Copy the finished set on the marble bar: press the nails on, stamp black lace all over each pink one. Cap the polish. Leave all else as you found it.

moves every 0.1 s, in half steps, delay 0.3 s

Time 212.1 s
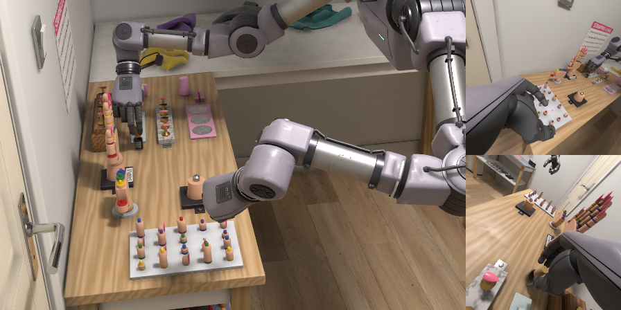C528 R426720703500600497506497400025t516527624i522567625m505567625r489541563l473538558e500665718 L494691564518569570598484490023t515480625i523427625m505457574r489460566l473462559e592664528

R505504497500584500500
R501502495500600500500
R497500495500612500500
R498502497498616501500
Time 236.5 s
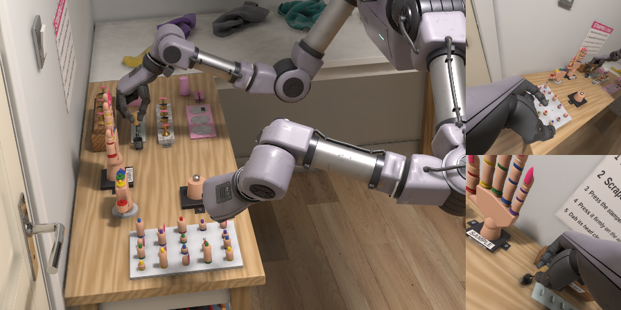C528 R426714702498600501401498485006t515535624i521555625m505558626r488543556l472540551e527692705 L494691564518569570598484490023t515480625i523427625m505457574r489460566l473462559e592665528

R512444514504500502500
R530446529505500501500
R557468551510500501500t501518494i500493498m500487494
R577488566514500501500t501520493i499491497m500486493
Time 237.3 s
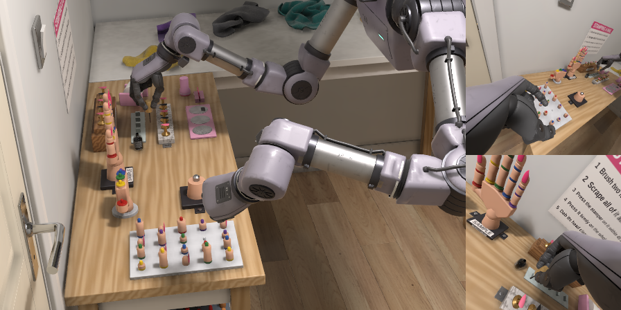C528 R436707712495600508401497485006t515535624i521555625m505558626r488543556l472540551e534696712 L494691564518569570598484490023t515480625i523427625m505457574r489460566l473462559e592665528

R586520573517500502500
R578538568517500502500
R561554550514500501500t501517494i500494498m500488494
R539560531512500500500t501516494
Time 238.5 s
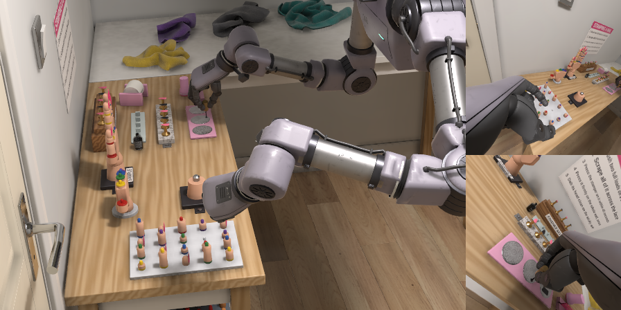C528 R469722737492595532401497484006t515535624i521555625m505557625r488543556l472540551e572702735 L494691564518569570598484490023t515480625i523427625m505457574r489460566l473462559e592665528

R476440486493500500500
R458428476487500498500
R438438460485500497500t501518493i500493497
R427462450483500498500t501517495i500494498
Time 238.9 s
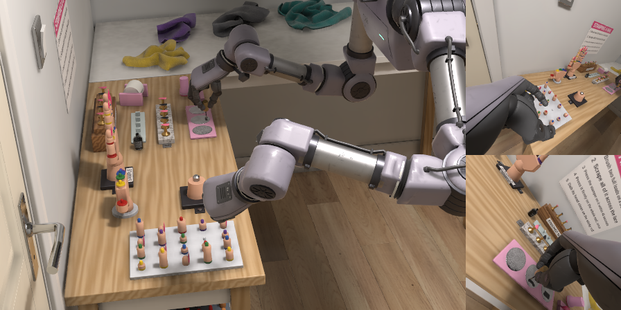C528 R469718733493595531401498484006t515535624i521555625m505557625r488543556l472540551e570704730 L494691564518569570598484490023t515480625i523427625m505457574r489460566l473462559e592665528

R419482443483500498500
R416494442485500497500t501517494
R416498442486500499500t501519493i500493497
R416498442486500499500t502521492i500492497m500487494
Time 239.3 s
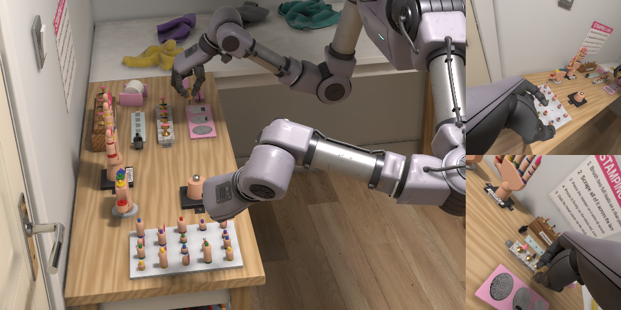C528 R457707725494598521401497484006t515535624i521554625m505557625r488543556l472540551e552702723 L494691564518569570598485490023t515480625i523427625m505457574r489460566l473462559e592665528

R416500442486500499500t502523491i499491496m500486493
R421500446486500499500t502524490m500485492
R439500459488500500500
R459500473
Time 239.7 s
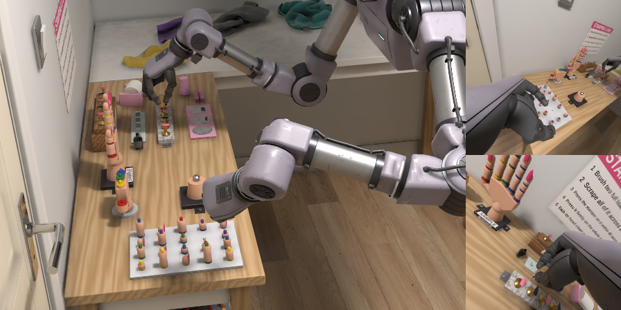C528 R440706712496599510401498485006t515535624i521554625m505558625r488543556l472540551e535697711 L494691564518569570598484490023t515480625i523427625m505457574r489460566l473462559e592665528

R480500486497500502500
Rt501516494i500494498m500488494
hold
hold
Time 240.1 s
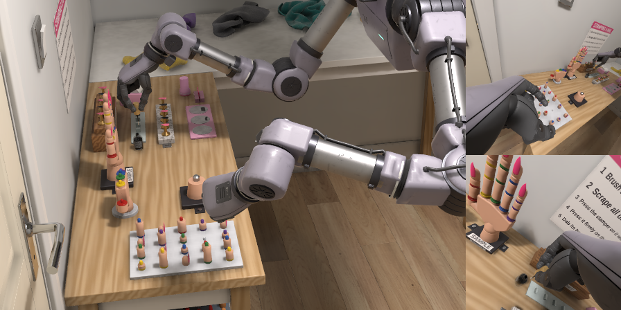C528 R426706703498600502401498485006t515536624i521554625m505558626r488543556l472540551e524691705 L494691564518569570598485490023t515480625i523427625m505457574r489460566l473462559e592665528

hold
R499514503496502498500
R499530503
R499546503496500498500
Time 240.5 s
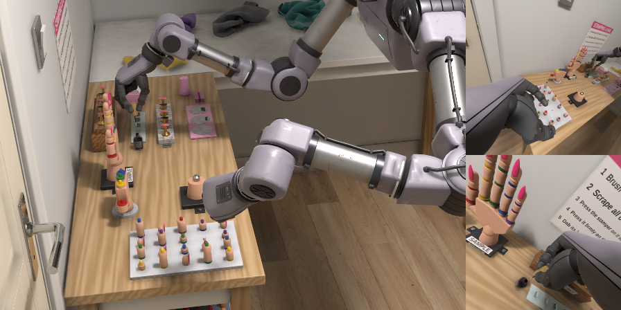C528 R426706702497600501401497485006t515535624i521555625m505558626r488543556l472540551e524690705 L494691564518569570598484490023t515480625i523427625m505457574r489460566l473462559e592665528

R500554500
R500550500
R500534500
R500500500
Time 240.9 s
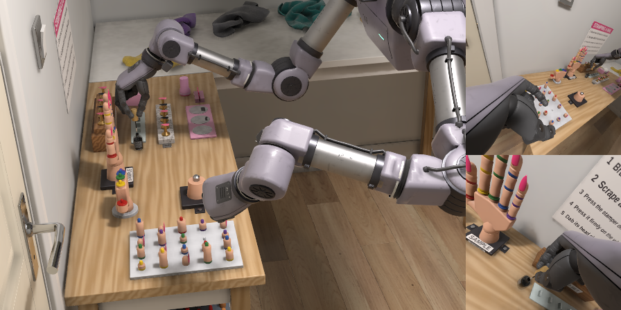C528 R425711702498600499401498485006t515535624i521555625m505558626r488543556l472540551e525691706 L494691564518569570598484490023t515480625i523427625m505457574r489460566l473462559e592665528

R504468502
R511446512503500501500
R526444525505500501500
R551466545510500501500
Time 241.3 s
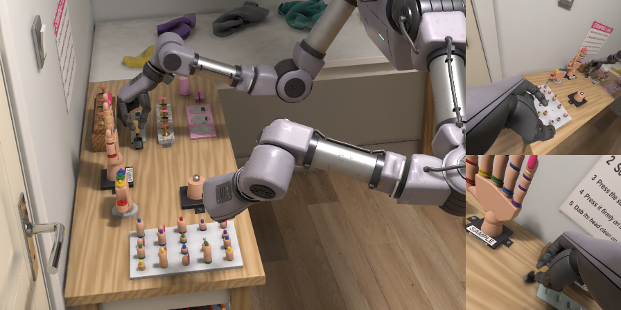C528 R426718702499600499401498485006t515535624i521555625m505558626r488543556l472540551e527692706 L494691564518569570598484490023t515480625i523427625m505457574r489460566l473462559e592665528

R574488564514500501500t502519493i500493497m500487493
R584500574516500500500t502522492i499492497m500486493
R582502575516500500500t502524490i499491496m500485492
R580502574514500501500t502524491
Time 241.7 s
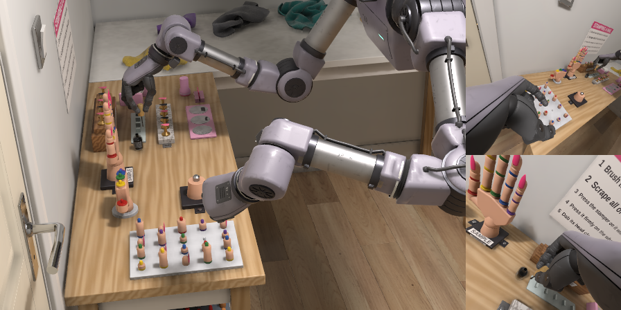C528 R431708708497600503401498485006t515535624i521555625m505558626r488543556l472540551e529694709 L494691564518569570598485490023t515480625i523427625m505457574r489460566l473462559e592665528

R581504573514500501500
R582514575517500502500t502520493i500493498m500486494
R577530569517500502500t501516494i500495498m500488494
R560550553516500500500
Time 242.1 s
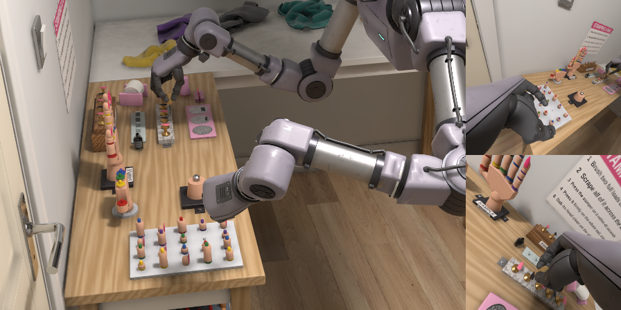C528 R448708724496599514401498485006t515535624i521554625m505557625r488543556l472540551e544700724 L494691564518569570598485490023t515480625i523427625m505457574r489460566l473462559e592664528

R543562535514500501500i500494498
R525554511t501517494
R510534494
R503518482
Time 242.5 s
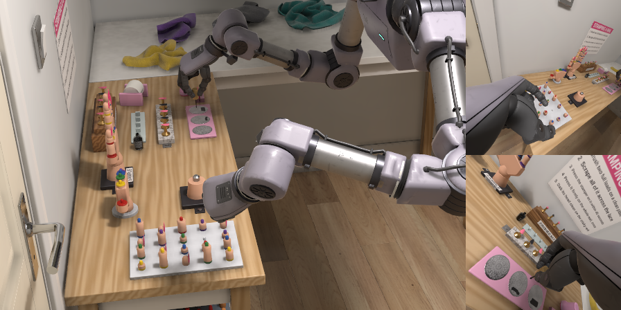C528 R464713739494596526401498485006t515535624i521555625m505558626r488543556l472540551e563699742 L494691564518569570598484490023t515480625i523427625m505457574r489460566l473462559e592664528

R502506476
R503502473t501519493i500493497m500487494
R502498476t501518494i500494498
R500484484t501517494m500488495
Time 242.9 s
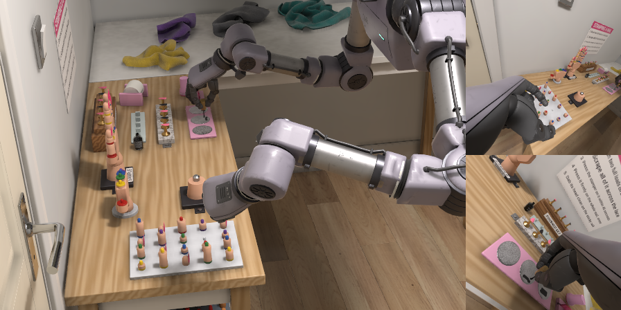C528 R467721739494595529401498485006t515535624i521555625m505557625r488543556l472540551e570701739 L494691564518569570598484490023t515480625i523427625m505457574r489460566l473462559e592665528

R494468490497500499500t501519493i500494498m500487494
R478444485492500498500t501517494m500488494
R460428475487500498500
R441438462485500497500
